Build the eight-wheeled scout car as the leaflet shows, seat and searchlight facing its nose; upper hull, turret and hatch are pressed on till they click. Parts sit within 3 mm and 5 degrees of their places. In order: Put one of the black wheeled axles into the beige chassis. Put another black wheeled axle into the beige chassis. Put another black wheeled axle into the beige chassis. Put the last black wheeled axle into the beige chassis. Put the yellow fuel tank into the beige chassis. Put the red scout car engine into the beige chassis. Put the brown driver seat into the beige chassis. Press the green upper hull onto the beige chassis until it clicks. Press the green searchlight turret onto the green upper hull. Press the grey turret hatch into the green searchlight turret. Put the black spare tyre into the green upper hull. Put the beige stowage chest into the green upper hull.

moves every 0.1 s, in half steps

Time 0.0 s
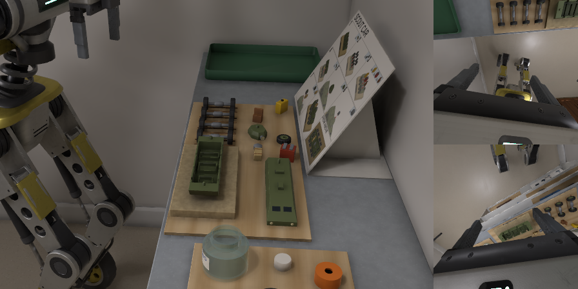C530 R440597515500600500535500594110e398553457 L464584583500600500465500406110e462543654

hold
B501500504
B504500515
B509500529
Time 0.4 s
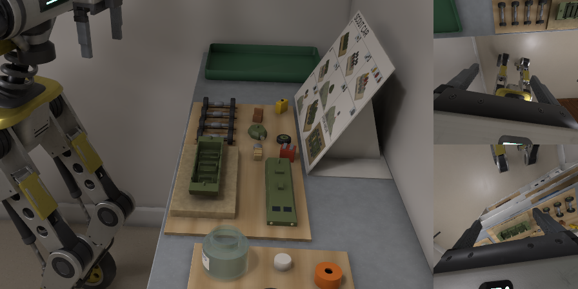C530 R442597516500600500533500595110e401553457 L464584585500600500468500405110e461543655

B513501543
L502500502 B517501555
R502500502 B519501564
B521501570
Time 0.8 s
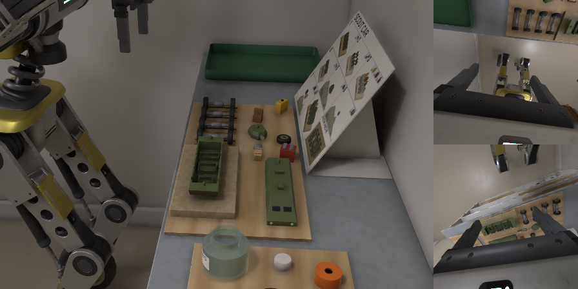C530 R459597526500600500516500599110e426553460 L469584598500600500484500401110e454543665

B522501573
R500500502 B522501572
B521502568
B518502562
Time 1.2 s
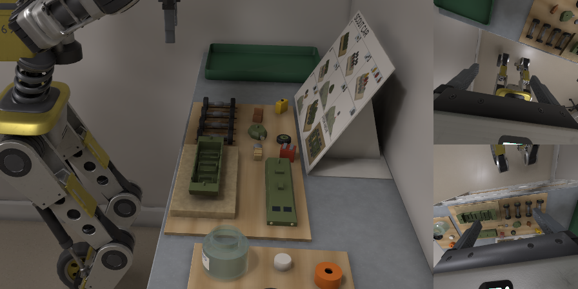C530 R477597542500600500495500600110e459553471 L471584614500600500506500400110e442543677

B515501553
B512500541
B508500527
R500500498 B504500512
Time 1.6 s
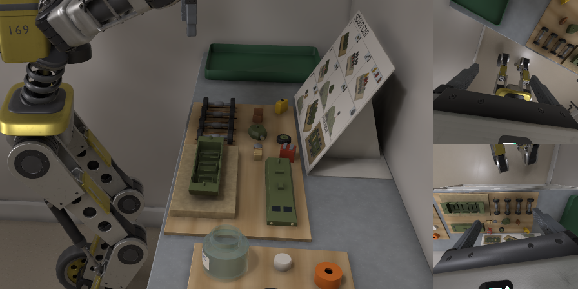C530 R484597552500600500484500599110e477553480 L470584622500600500517500401110e433543683

R498500496 L500500498
hold
hold
hold
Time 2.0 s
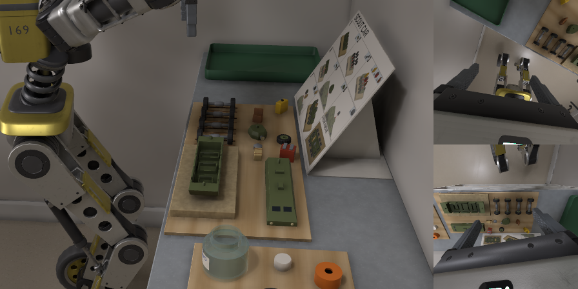C530 R484597551500600500484500599110e477553480 L470584622500600500516500401110e434543682

R506508496500512500489
R513518487500526500500
R523532479500544500500
R530544474500558500500
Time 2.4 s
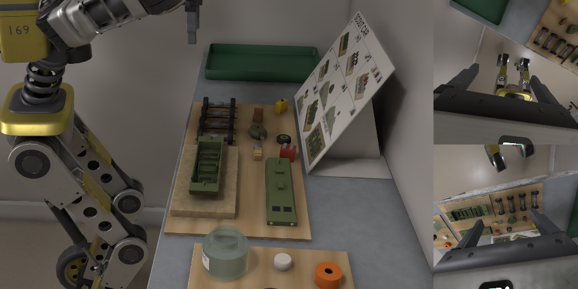C530 R487602548500600500508500600099e476555478 L470584622500600500516500401110e434543683

R532554474500568500500e493518478
R530558474500572500500e493518478
R527562476500572500500e495522480
R525564478500572500500e497524484
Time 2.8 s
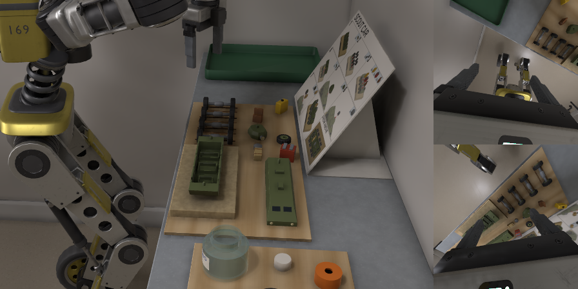C530 R494615543499600500558500581099e475559473 L470584622500600500516500401110e434542683

R523566481500572500500e499522488
R521570483500572500500
R517574485500572498500
R513576487500572498500
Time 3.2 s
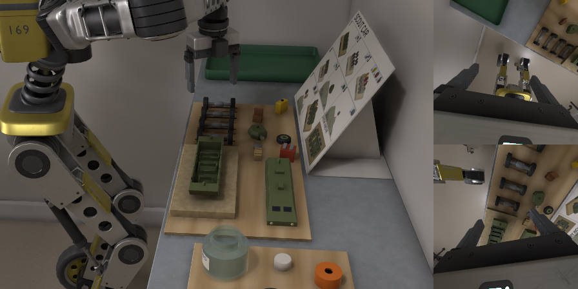C530 R498631539500600500592500540099e476565471 L470584622500600500516500401110e434542683

R509576489500572500500
R509576491500568500500e510522505
R508572496500550500500
R504562498500530500500
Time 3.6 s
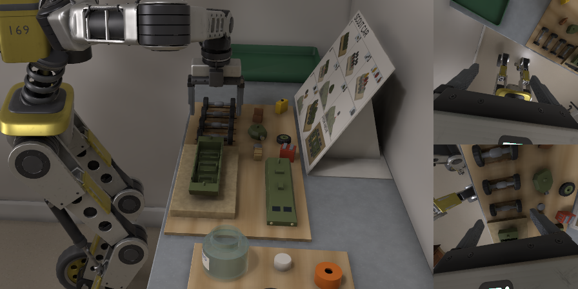C530 R500647538499600500600501498099e478570472 L470584622500600500516500401110e434543683

R500546500
R500532500500504498500
R500516500
hold
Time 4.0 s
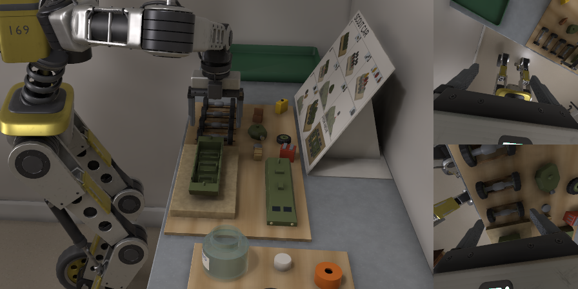C530 R500652538500600500600500494099e479574473 L470584622500600500516500401110e434543683

hold
hold
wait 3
R500512498
R500526496500500502500
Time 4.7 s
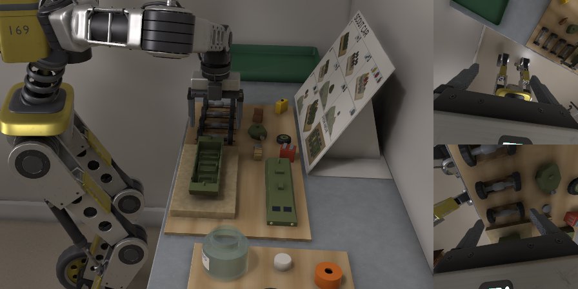C530 R500654537500600500600500494099e479574473 L470584622500600500516500401110e434543683

R500538498
R500540500
R498534500
R500522500
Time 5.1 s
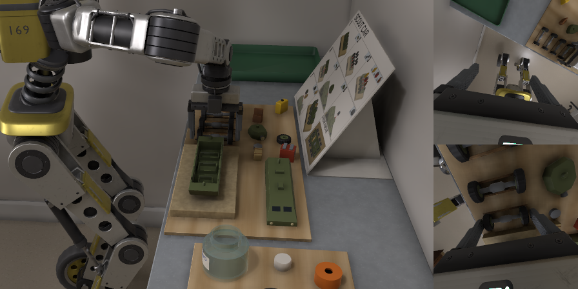C530 R500662537499600500600501494099e481578474 L470584622500600500516500401110e434543683

R500510500
R500504500
hold
hold
R500500500500498500483
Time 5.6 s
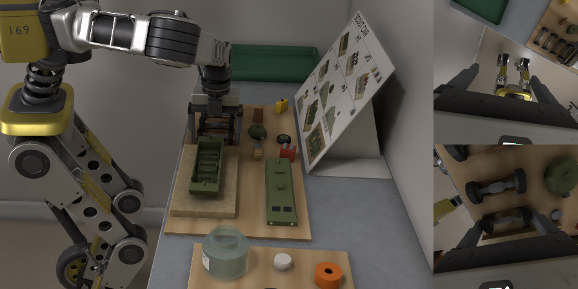C530 R500663537499600500600501494099e481578474 L470584622500600500516500401110e434543683

hold
hold
hold
R500500500500502500494
hold
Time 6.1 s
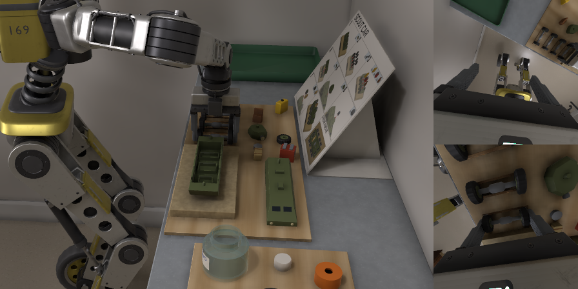C530 R500663537499600500600501494086e481578474 L470584622500600500516500401110e434543683

hold
R500482498e496486496
R500462494e489478491
R499442478e472476472
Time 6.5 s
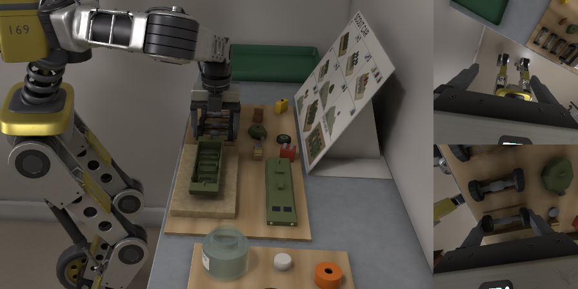C530 R500659536500600500600500494086e480576473 L470584622500600500516500401110e434542683

R495434456e453480453
R492442430e434490438
R491460412500500500500e420506431
R490478400e412522433
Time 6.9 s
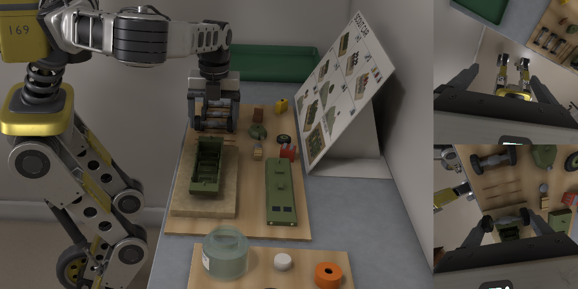C530 R499647523500600501600500494086e466574460 L470584622500600500516500401110e434543683

R490490396e406532438
R490498396
R491500396
R492502398
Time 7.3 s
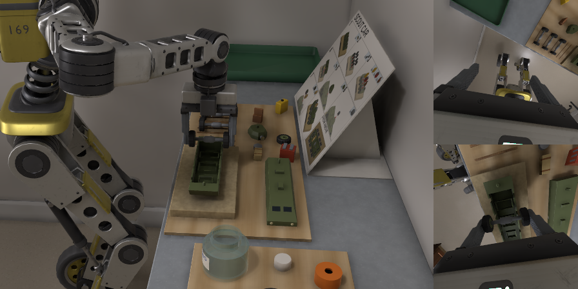C530 R496645500500600501600500494086e446582449 L470584622500600500516500401110e434542683

R492504400
R491508412
R492510428
R495514452e468522498
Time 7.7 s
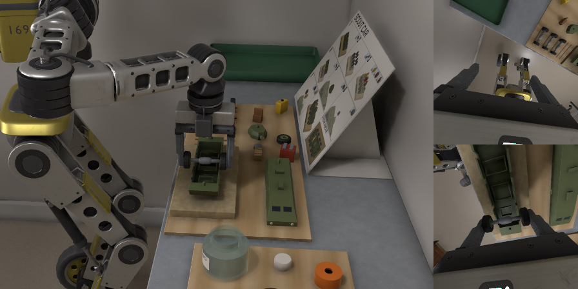C530 R495647481500600501600500494086e432589445 L470584622500600500516500401110e434542683

R498514472
R501510488
R500504496
hold
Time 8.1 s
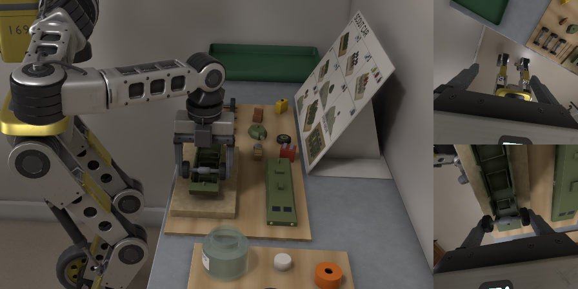C530 R494649478500600500600500494086e430591445 L470584622500600500516500401110e434542683

hold
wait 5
R502508500500500498500
R502516500
R502522500
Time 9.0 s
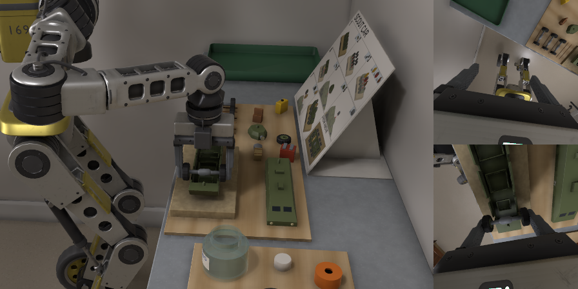C530 R495651478500600500600500494086e430591445 L470584622500600500516500401110e434542683

R502526500
R500526500
R498524500
R500516500
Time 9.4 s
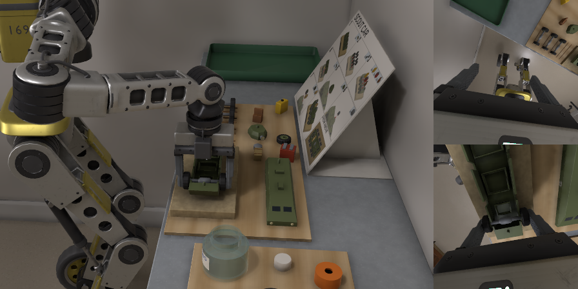C530 R495656478501600500600499494086e431590445 L470584622500600500516500401110e434542683

R500512500
hold
hold
hold
R500502500500500500510
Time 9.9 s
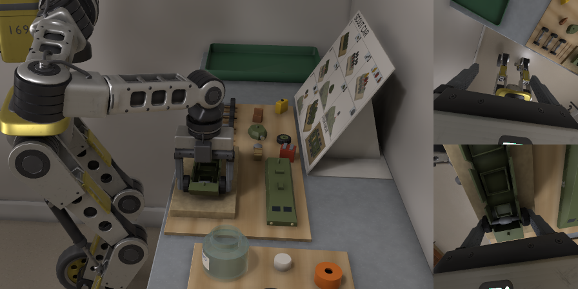C530 R495657478500600500600500494086e431590445 L470584622500600500516500401110e434542683

R500502500500500500509
hold
hold
hold
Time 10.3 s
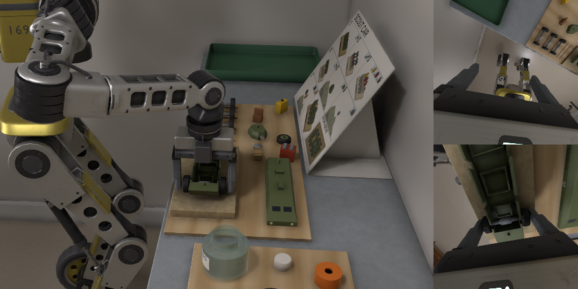C530 R495658478500600500600500494095e431590445 L470584622500600500516500401110e434542683

hold
hold
hold
hold
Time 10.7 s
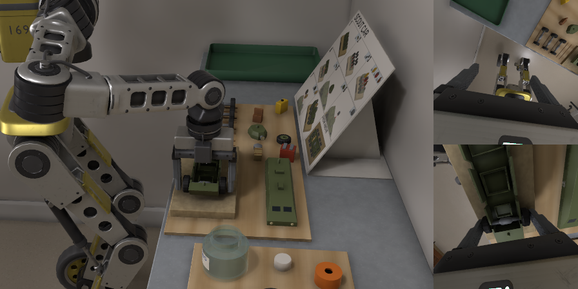C530 R495658478500600500600500494095e431590445 L470584622500600500516500401110e434542683

R500484500
R500466502
R501460508
R501462518
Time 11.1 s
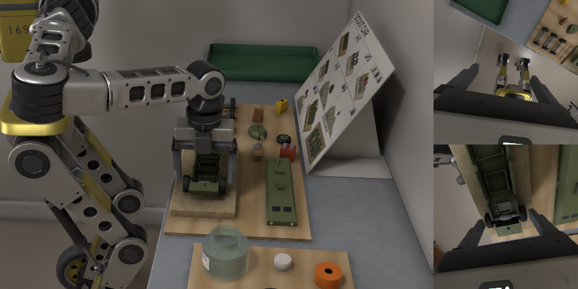C530 R495652478501600500600499494095e431590445 L470584622500600500516500401110e434542683

R505472544
R506482572
R508490592
R510496600500500500504
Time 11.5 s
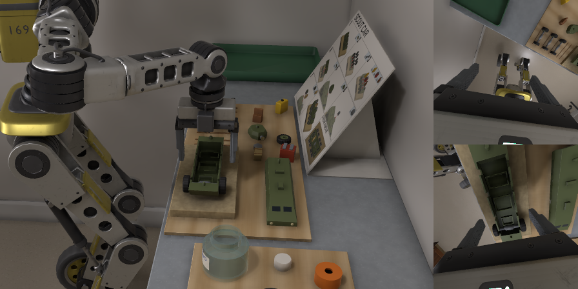C530 R496647492501600500600499494095e440585447 L470584622500600500516500401110e434542683

R508498602
R508500602
R510500604
R510500604
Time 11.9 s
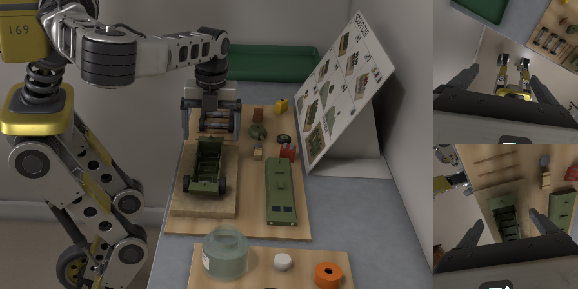C530 R498647514501600500600499494099e460578455 L470584622500600500516500401110e434542683

R508500602
R508500602e583476573
R508502600e577476581
R510506598
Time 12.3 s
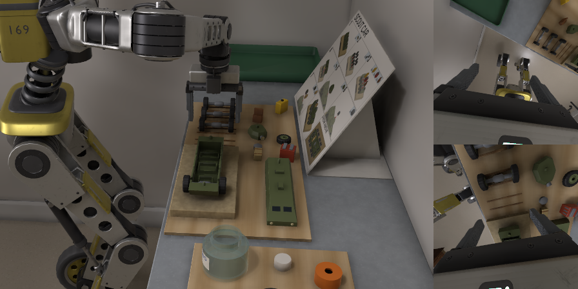C530 R499647536500600499600500494099e478573471 L470584622500600500516500401110e434542683

R507512586
R506516568
R505518544
R503518524
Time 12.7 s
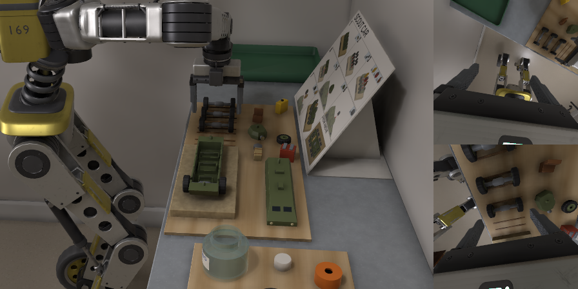C530 R501651552500600500600500494099e487573484 L470584622500600500516500401110e434542683

R501512508
R500504502
R500500500
hold
hold
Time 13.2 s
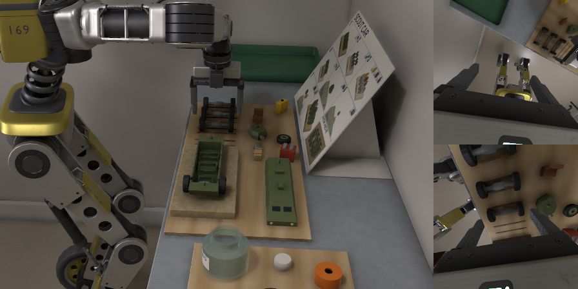C530 R501652553501600500600499494099e488574486 L470584622500600500516500401110e434542683

R500512498500500502500
R500526498
R500538500
R500542500
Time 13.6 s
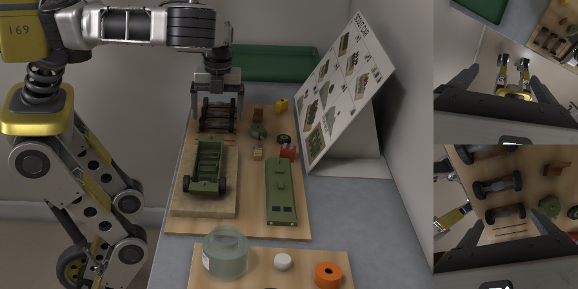C530 R501657553500600500600500494099e489577486 L470584622500600500516500401110e434542683

R500534500
R500522500
R500510500
hold
